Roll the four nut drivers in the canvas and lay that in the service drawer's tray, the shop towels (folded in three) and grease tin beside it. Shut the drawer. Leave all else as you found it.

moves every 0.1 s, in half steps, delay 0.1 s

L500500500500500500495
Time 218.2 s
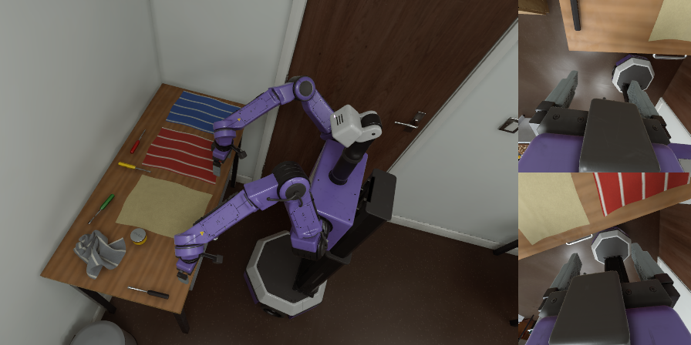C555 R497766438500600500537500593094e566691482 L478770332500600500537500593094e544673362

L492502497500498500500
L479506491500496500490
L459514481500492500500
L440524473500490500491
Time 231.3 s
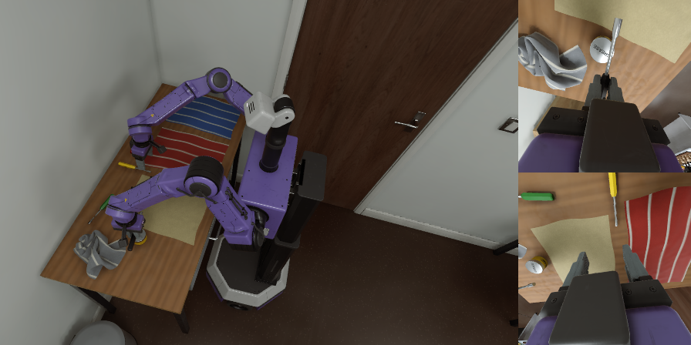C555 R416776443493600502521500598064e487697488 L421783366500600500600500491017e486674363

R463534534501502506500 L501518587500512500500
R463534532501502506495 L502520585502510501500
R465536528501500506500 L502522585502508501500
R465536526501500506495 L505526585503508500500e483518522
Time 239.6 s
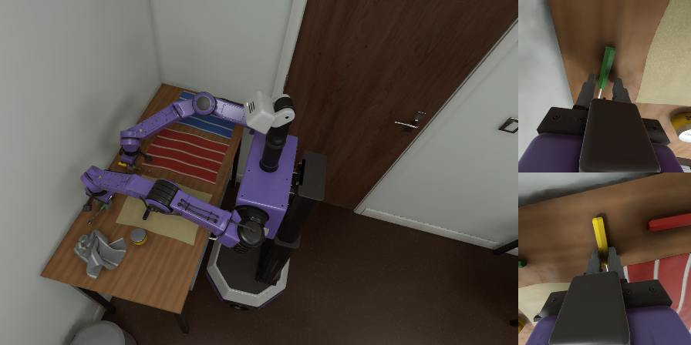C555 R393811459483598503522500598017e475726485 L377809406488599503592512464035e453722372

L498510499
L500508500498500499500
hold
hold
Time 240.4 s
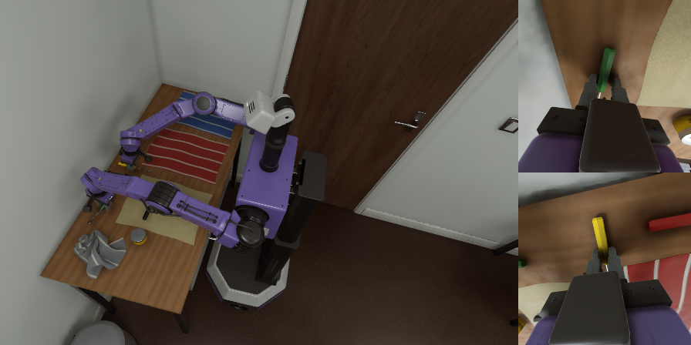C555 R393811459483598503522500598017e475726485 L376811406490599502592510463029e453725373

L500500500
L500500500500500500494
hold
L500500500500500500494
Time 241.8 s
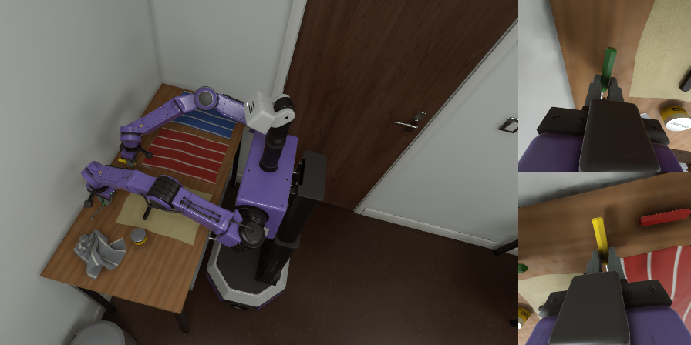C555 R394803459483598503522501598017e476720486 L381802408490599502593510464017e455715372

R515482507503504500500 L587482522500490500500e548420520
R516486505502508501500 L598484524498490499500e554424525
R516488505500510500500 L604488523500488497500e559432526
R515488504500514500500 L604492523500490497500e554440519
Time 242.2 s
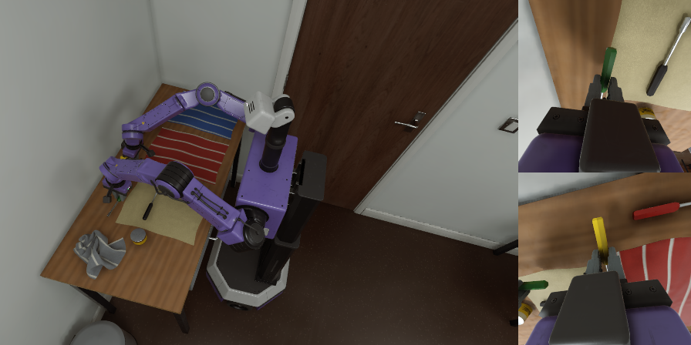C555 R397800460483598505525499597017e478716488 L397798411489599502595511470017e463701375

R515492504501518498500 L600498522501490498500e548450510
R515492504500522500500 L600506522498492499500e539458502
R516494505500524500500 L601516521498494499500e533466500
R516494505500526500500 L596526520498494499500e524478501
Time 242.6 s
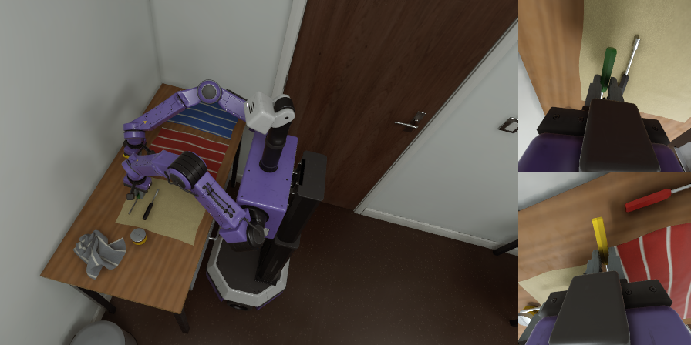C555 R400799461484598507536499593017e479713488 L415798415489599501596511476017e473690378

R518496506500528500500 L585534518501496498500e513490503
R516496505500530500500 L560538514e499502502
R516498505500530500500 L534536509e492510504
R512498504500526500500 L515530504e489512507
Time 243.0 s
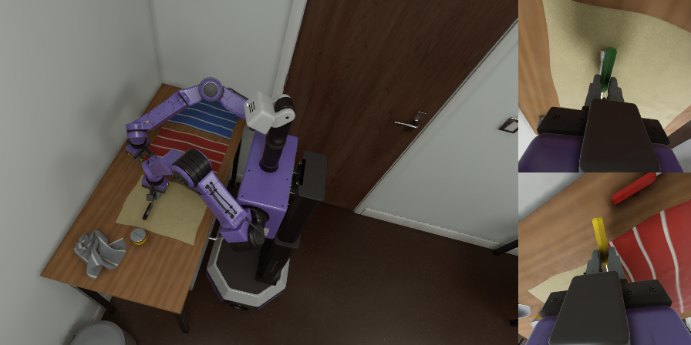C555 R403798462485598510552500585017e480710489 L429804418490599501597510478017e476688378

R508500503500518500500 L506522502e494510508
Le496506505
R503500500 L500504500
hold
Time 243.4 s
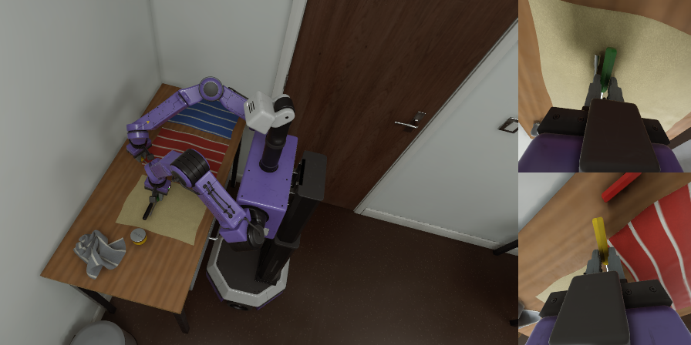C555 R404798462486598511561500580017e481709489 L430808419490599501597510478017e474690379

hold
hold
L500502500
L501506498499498502500e496504499
hold
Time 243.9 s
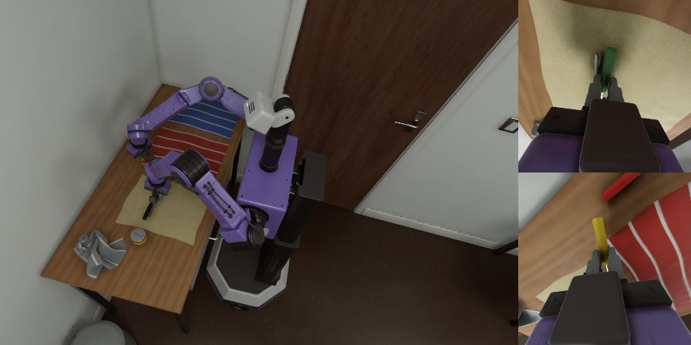C555 R404798462486598511561500580017e481709489 L430808419490599501597510478017e474690379

R500500500500502500500
L500500500
hold
hold
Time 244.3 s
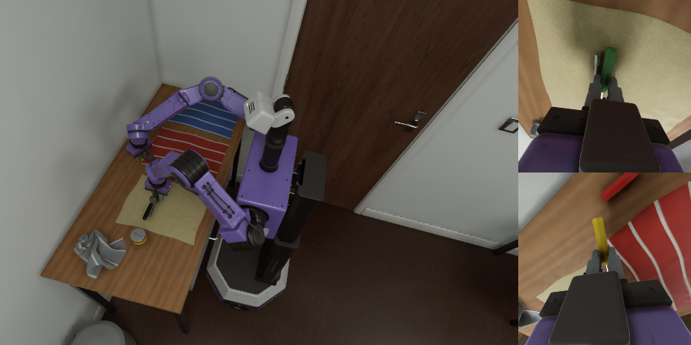C555 R404798462486598511561500579017e481709489 L430809419489599500597511479017e474690379

L500500500500500500512
hold
hold
hold
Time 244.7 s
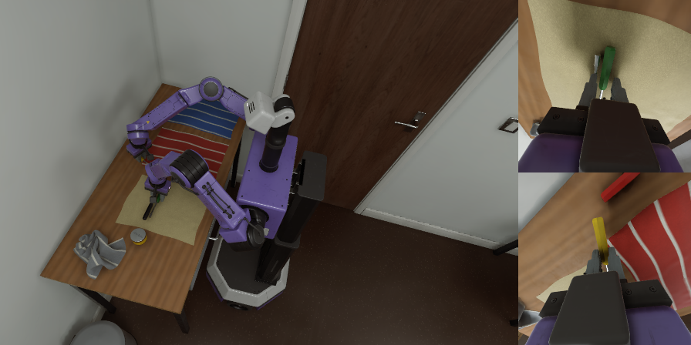C555 R404798462486598511561500579017e481709489 L430809419489599500597511479029e474690379

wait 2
L500494500
R503500500500502500500 L501488498
R506498499500506500500 L500476497
R507498498500508500500 L501464496
R507498498500512500500 L498452493
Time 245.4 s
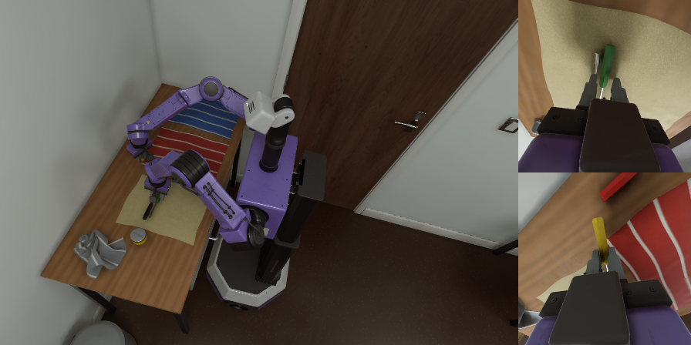C555 R405798462486598511563500578017e481709489 L430806418489599500597511479029e474689378

R508500496500514500500 L497448490
R511500496500516500500 L496454489
R511500496500516500500 L497464488500500500503
R511498496500516500500 L495472486500498500500
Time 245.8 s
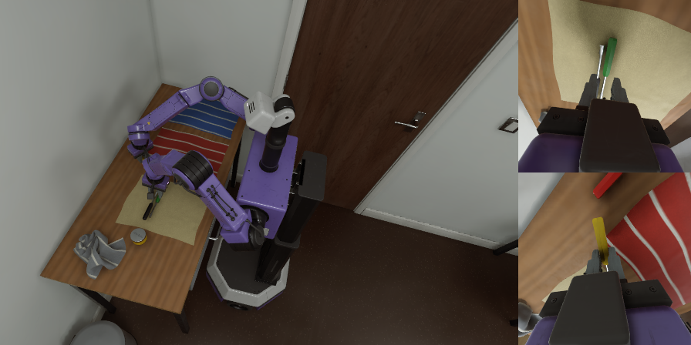C555 R406798461488598513570500572017e481708488 L429798417489599501597511479030e477684374

R511498496500516500500 L494474482500496500500
R511500496500518500500 L493478479500492497500
R511500496500518500500 L492478478501490498500
R511500496500518500500 L491480475501488498500
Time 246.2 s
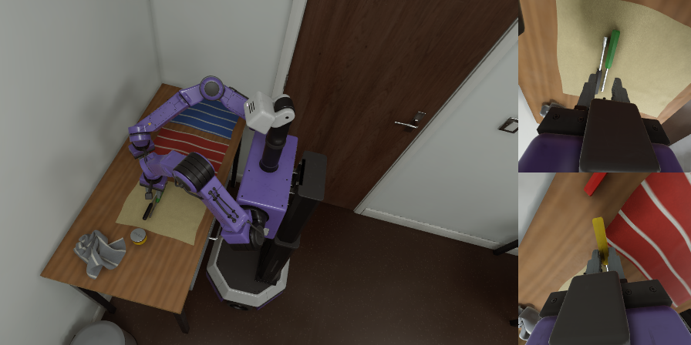C555 R408798461489598514577500564017e481707488 L428793414490599500598510482032e478682371

R511500496500516500500 L491480473501488498500
R511500496500516500500 L491482470500484497500
R511498496500516500500 L489482469500482497500
R512498494500516500500 L487484467500480497500
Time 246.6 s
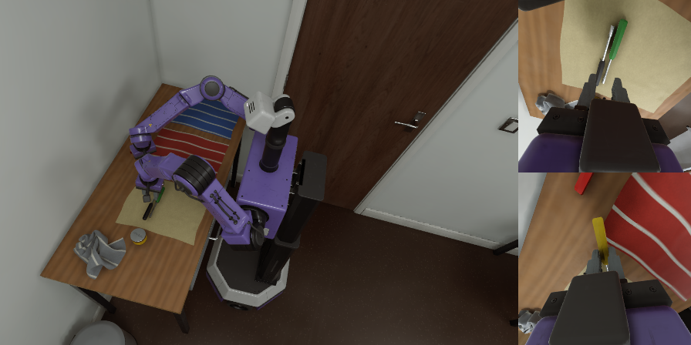C555 R410798460490598515583500555017e482706487 L427790409491600500599509491032e479680367

R511498496500518500500 L486484466501478498500
R511500496500518500500 L486484463501476498500
R511500496500518500500 L484484459501474498500
R511500496500516500500 L485486458500472497500
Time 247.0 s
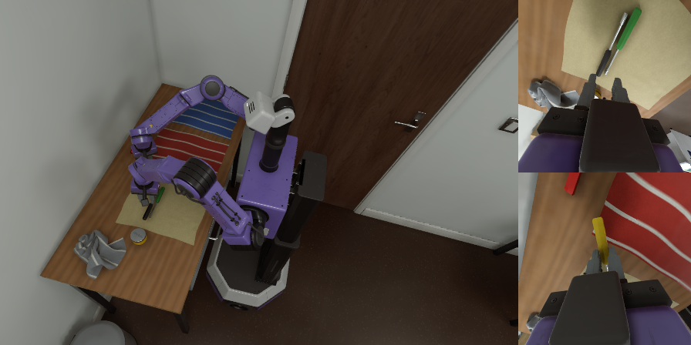C555 R412798459492598516589500546017e482705486 L424787402492600500600508505032e480678364

R511500496500516500500 L485488455500470497500
R511500496500516500500 L483490454501468496500
R512500497500518500500 L480490451502466497503
R511498496500518500500 L481492450502464497500
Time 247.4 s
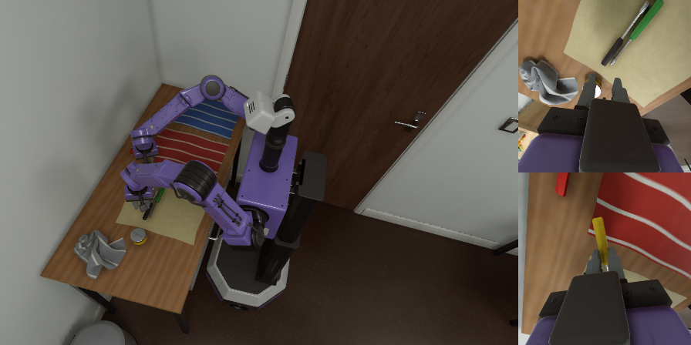C555 R414798458494598516593500536017e482704486 L421785394494600499597506524032e480677361

R511498496500518500500 L481492447502462497500
R511498496500516500500 L479494446501460496500
R511500496498516499500 L478494444501460496500
R511500496498516499500 L479496443501458496500
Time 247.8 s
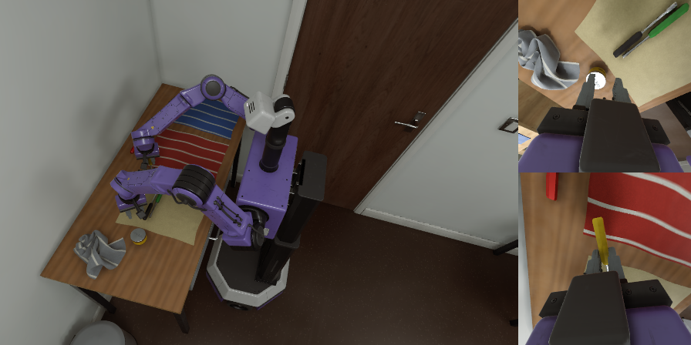C555 R416798458495598517597500526017e482704485 L417783384497600499588503547035e480677357

R511500496500516500500 L478496444502460497500
R511500496500514500500 L479498448500464497500
R508500496500512500500 L483498456500470497500
R505500497500508500500 L488500470501476498500
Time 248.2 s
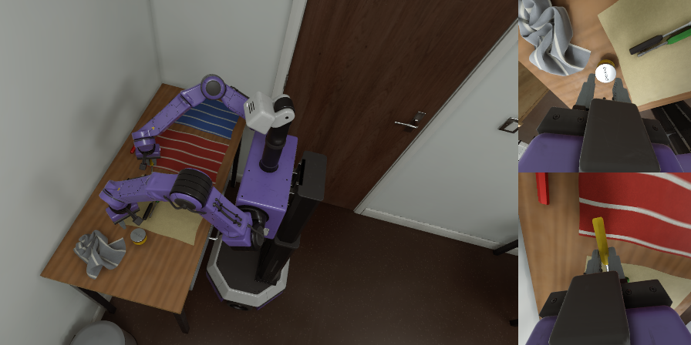C555 R418798457497599517599500516017e483703485 L413783374499600500574501567035e478678355

Re502494494 L492500481501484498500
R503498500500502500500
hold
hold
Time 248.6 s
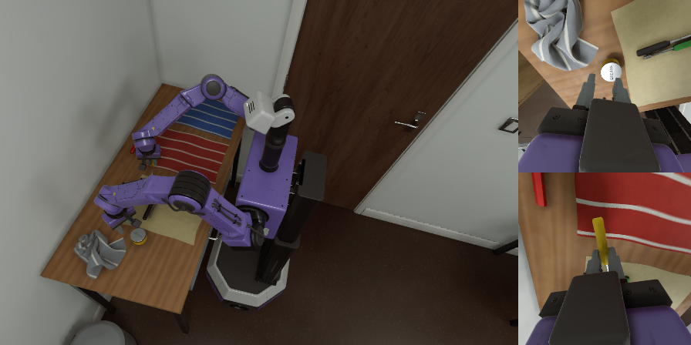C555 R418798457498599517599500513017e483702484 L412783371500600500568500573035e477678354

R500500500
hold
R501500498
R510500485500504500500 L501500498
R520500465500510500500
R535500436500518500500
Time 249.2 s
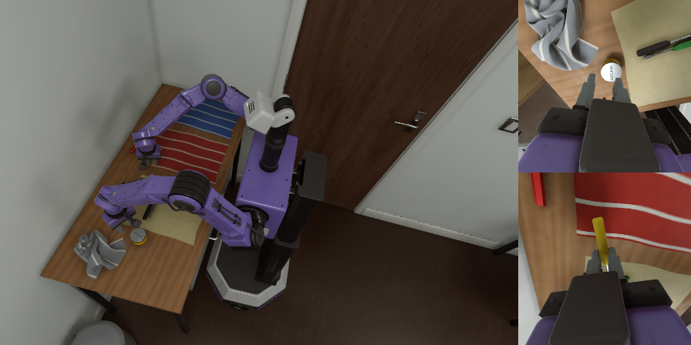C555 R419798456498599517599500513017e483702484 L412783371500600500568500573035e478678354

R547502417500524500500
R552504408500526500500
R550506410500526500500e499492449
R547510417500522500500
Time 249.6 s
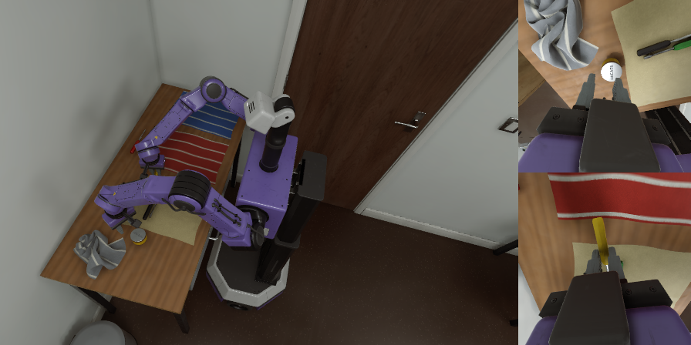C555 R426798443500599517600500499017e483701478 L412783371500600500568500573035e478678354

R542512424500520500500
R535512433500518500500
R528514441500516500500
R522518449500512500500
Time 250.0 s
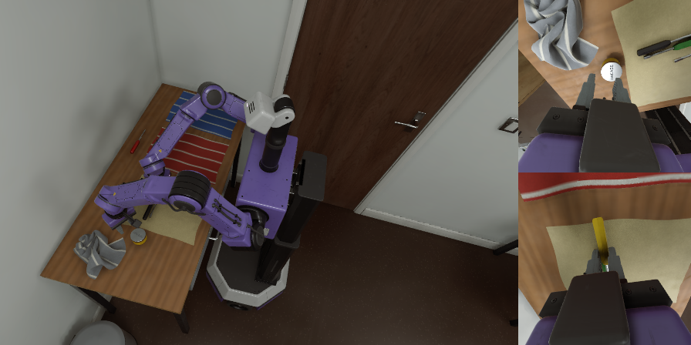C555 R434800428502598517599500486017e482701469 L412783371500600500568500573035e478678354

R519524456500508500500
R514534463497506500500
R512540469497506500500
R507538478
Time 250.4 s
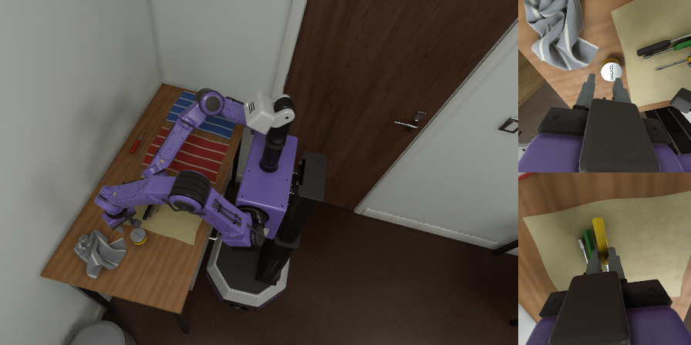C555 R437804420504598517598500480017e481704464 L412783371500600500568500573035e478678354

R504528485
R501516493
hold
hold
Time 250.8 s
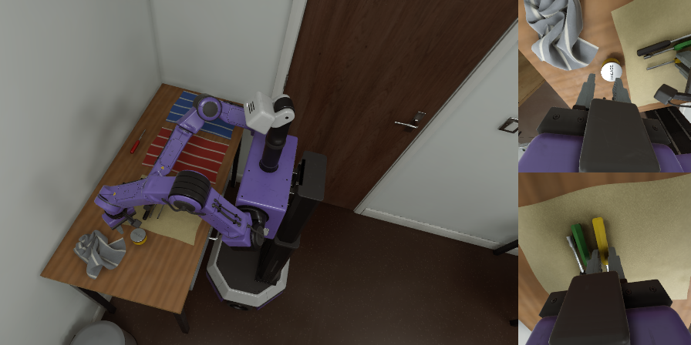C555 R438810417504599516598500478017e479707461 L412783371500600500568500573035e478678354

hold
hold
R502502501503500500500
R502504501
hold
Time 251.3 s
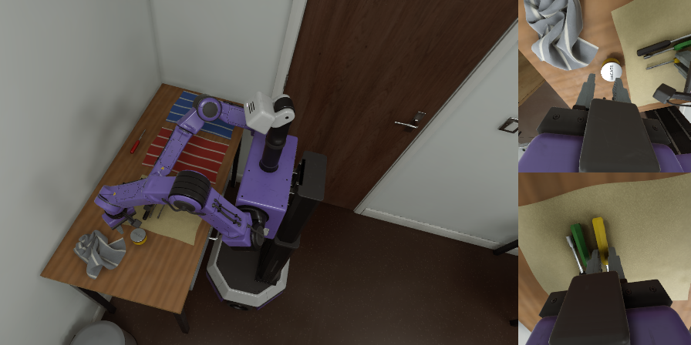C555 R438811417504598517598500478017e479708461 L412783371500600500568500573035e478678354

hold
hold
R500500500500502500510
hold
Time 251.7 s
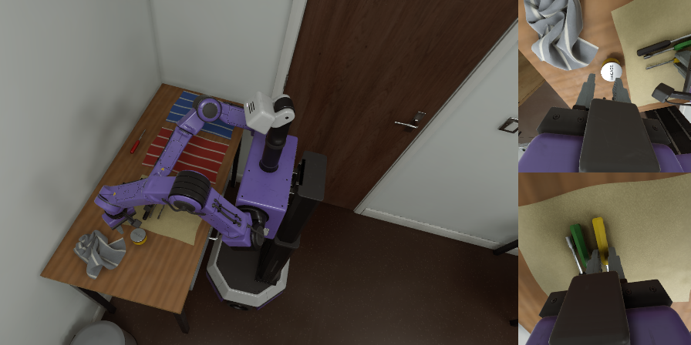C555 R439811417504598517598500478017e479708461 L412783371500600500568500573035e478678354

hold
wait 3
R500490500e505490497
R500478500
R500458497
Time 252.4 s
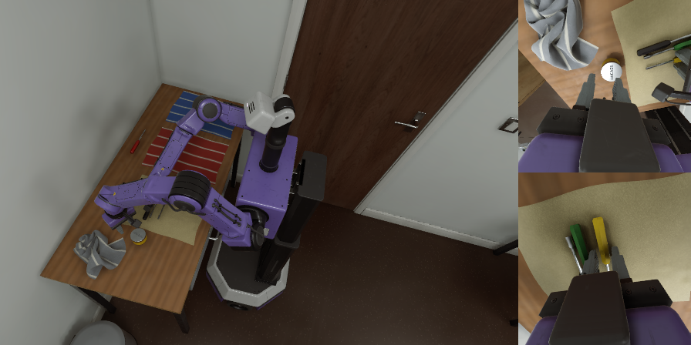C555 R439811417504598517597500477027e479708460 L412783371500600500568500573035e478678354

R498446499
R496446505
R492456514499500502504
R483468528496498502500
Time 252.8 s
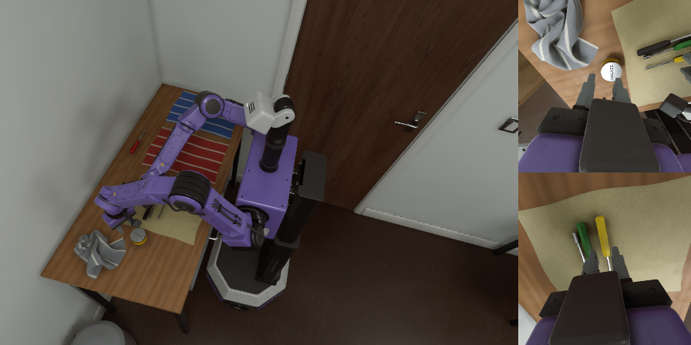C555 R438802417504598517597500477027e481703461 L412783371500600500568500573035e478678354

R474474543493498505504
R466480563491498505500
R458480576489500507500e509484563
R451482589489500507500
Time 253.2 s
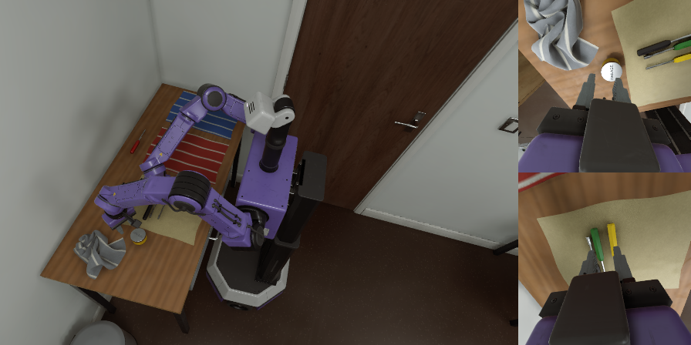C555 R434797423501599514598502478032e483700469 L412783371500600500568500573035e478678354

R445484596490500510504
R441488601490498510500
R441490604491498508500
R441492604491498508500
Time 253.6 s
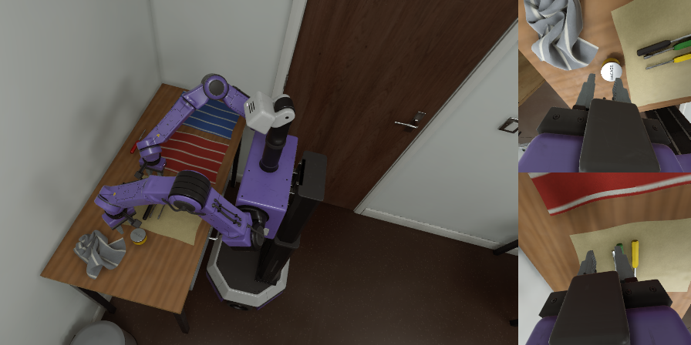C555 R424794440496600507597506478036e485698482 L412783371500600500568500573035e478678354

R443494602494500508500
R446498595497500508500
R449500587499500507500e501518528
R450504580
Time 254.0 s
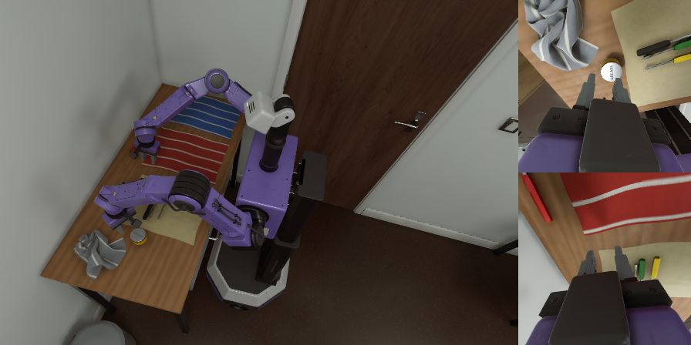C555 R414793459491600502597509478036e486702493 L412783371500600500568500573035e478678354

R450508577501500506500
R452518577
R452524577502500504500
R451530576502500504500
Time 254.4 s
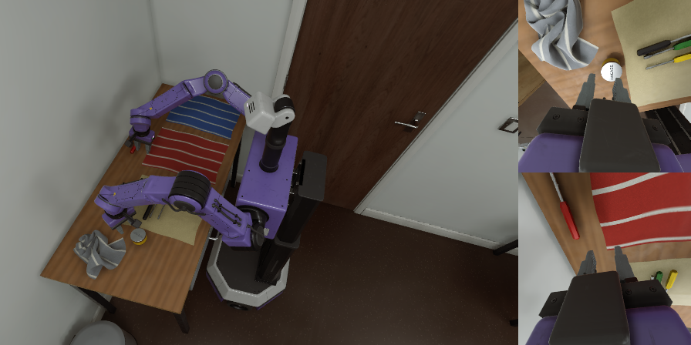C555 R405794473488599502597512479036e485707497 L412783371500600500568500573035e478678354

R450534573502500504500
R455534567501500506500 L500500500
R461532556
R472524542
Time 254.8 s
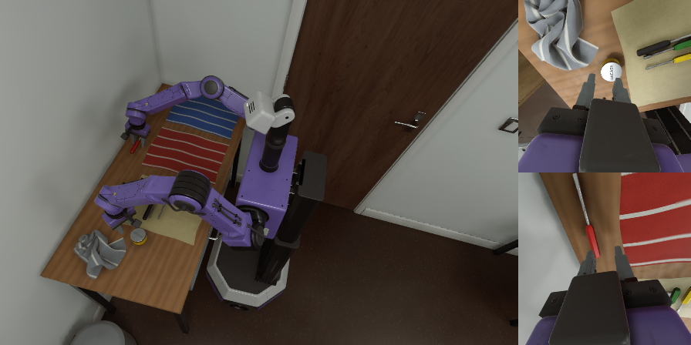C555 R396800487486599503597514479036e481716498 L412783371500600500568500573035e478678354

R482516526
hold
hold
R500500500
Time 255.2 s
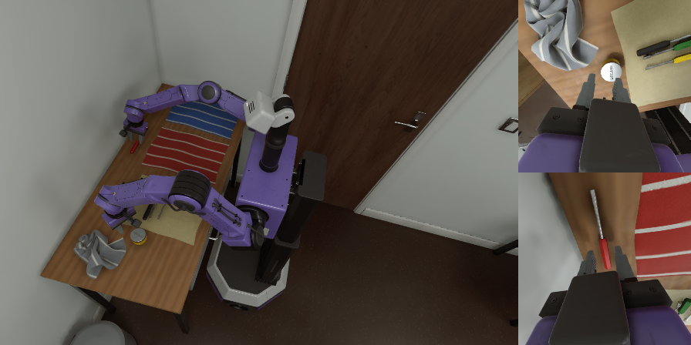C555 R392804493485599503597515479036e480722498 L412783371500600500568500573035e478678354

hold
hold
R500502500
R498506499
R497512500
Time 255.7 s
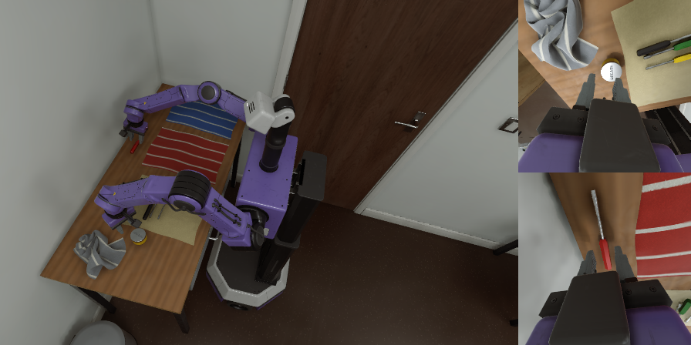C555 R392804493485599503597515479036e480722498 L412783371500600500568500573035e478678354

R497514500500502500497
R499514502
R497512500
R499512502
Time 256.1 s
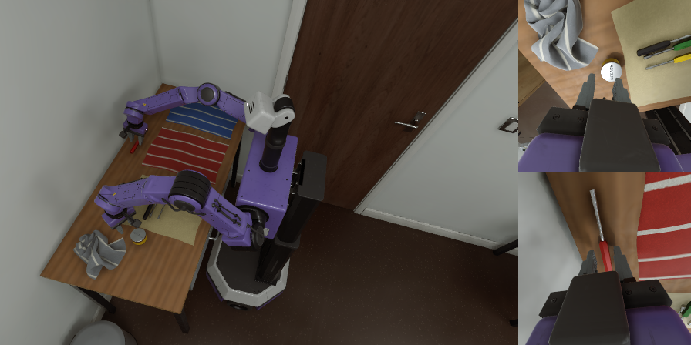C555 R392807493485599503596515478033e479724497 L412783371500600500568500573035e478678354

R497512500
R499514502501500498500
R497514500
R500514500
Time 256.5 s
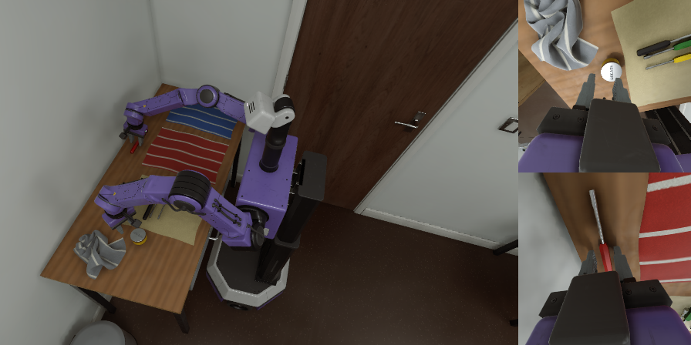C555 R391809493486599503596515478033e478726497 L412783371500600500568500573035e478678354

R499512502
R499508502
hold
hold
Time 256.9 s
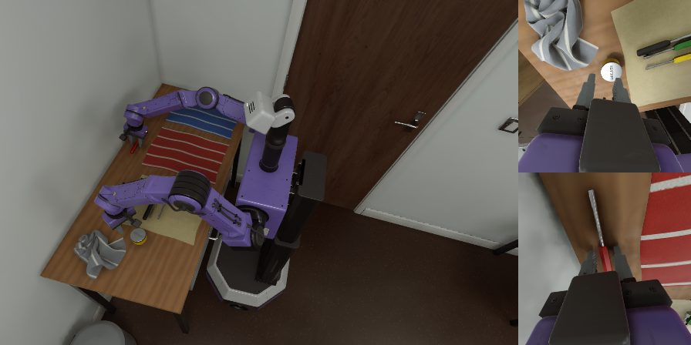C555 R391811494486599503596514478033e478728496 L412783371500600500568500573035e478678354

hold
R500500500500502500494
hold
R500500500500500500494
hold
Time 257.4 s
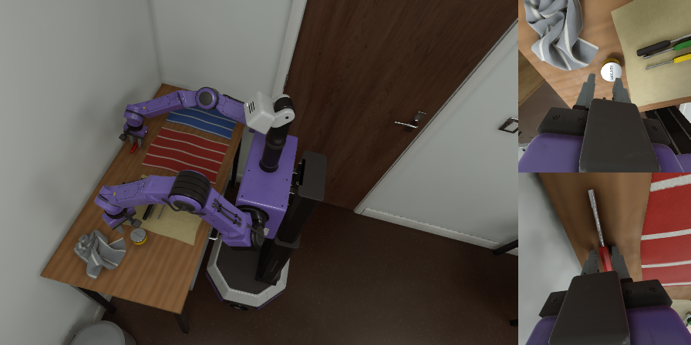C555 R391811494486599504596514477027e478728496 L412783371500600500568500573035e478678354

R501500498500500500494
hold
R500500500500500500494
hold
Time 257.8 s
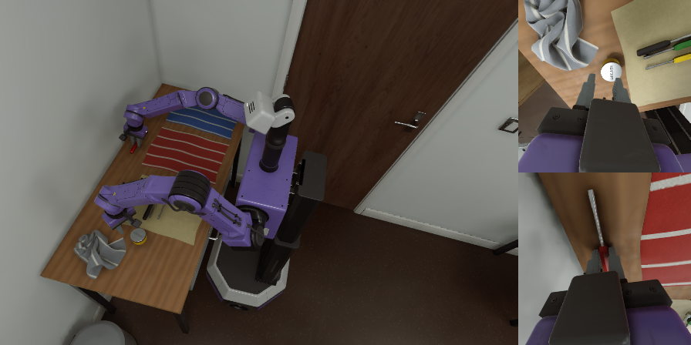C555 R391811493486599504596514478017e478728496 L412783371500600500568500573035e478678354

hold
hold
R503492500
R504482498 L498500499500498500500
R509464495 L496500499500496500500
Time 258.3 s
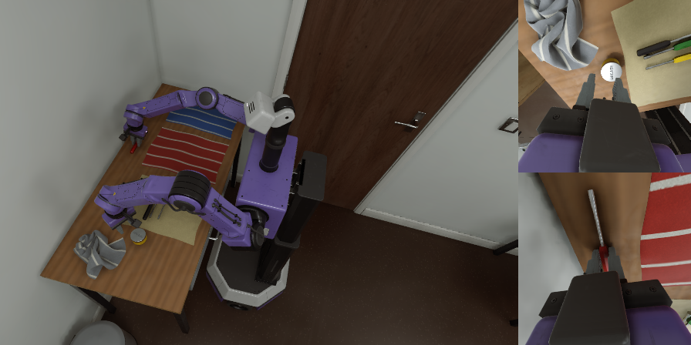C555 R391811493486599504596514478016e478728496 L412783371500600500568500573035e478678354

R513452490498498499500 L494500498500496500500
R520452480 L491498498500494500500
R528462471e513450505 L490498497500492500500
R535474459500500497500 L487498497500492500500
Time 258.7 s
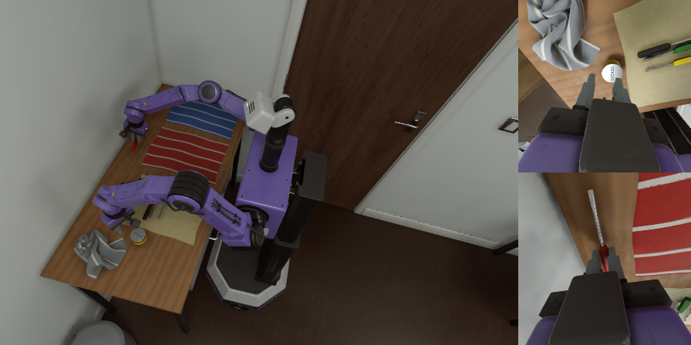C555 R394803491486599503597514479016e480722498 L411783371500600500566500575035e477679354

R539480447 L488500496500492500500
R542482434499500494500 L487500495500492500500
R543484422 L488500496500492500500
R545486413498500496500 L487500497500492500500
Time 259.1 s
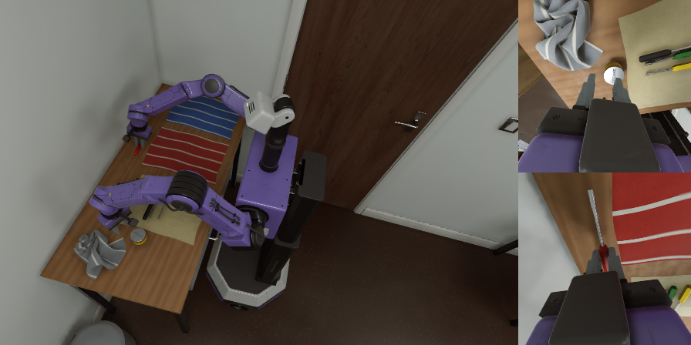C555 R401799481488599503597513478016e483713498 L408783370501600500562500579035e476680354

R546488409498500496500 L487500497499492502500
R547490405498500496500 L488500496499492502500
R546492402499500494500 L488500496500492500500
R546494402499500494500 L487500497502492501500
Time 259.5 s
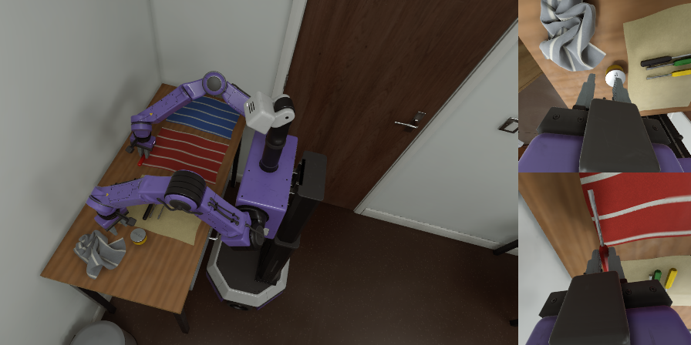C555 R409797464490599502597510478016e484707495 L406783369500600500558500582035e474681355

R544496402e498478458 L487500497500492500500
R541498405498500496500e496482456 L485500496500492500500
R542498408498500496500 L488498496500492500500
R540500407497500495500 L488500496500492500500
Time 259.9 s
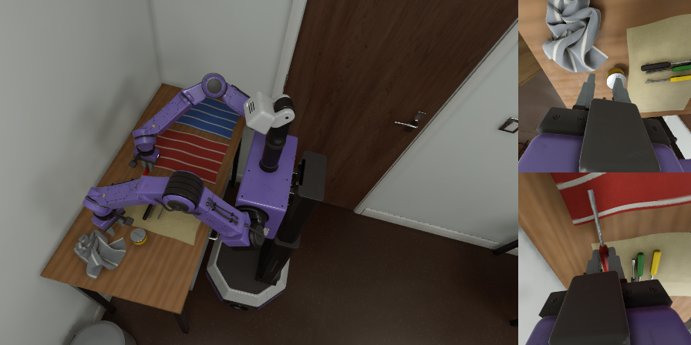C555 R417796447492600502597508478016e483703487 L403783369500600500553500585035e473682355

R539504401499500494500 L487500497500492500500
R537508397499500494500 L487500497500492500500
R537512394498500493500 L487500497500492500500
R537514397498500493500 L488500496500492500500
